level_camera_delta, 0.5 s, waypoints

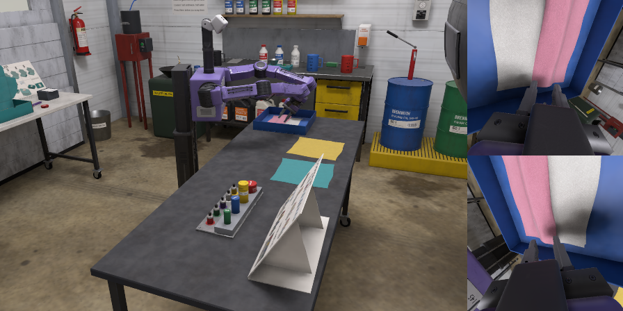R 289 742 2259, -49 85 20, 79 53 -32, 33. L 364 743 2444, -49 85 20, -78 -53 32, 33. Base. Camera 817, -1 40 92, 100 2 0

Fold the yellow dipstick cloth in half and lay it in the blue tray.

R499453500488500469510 L499453500487500468510 B500500500
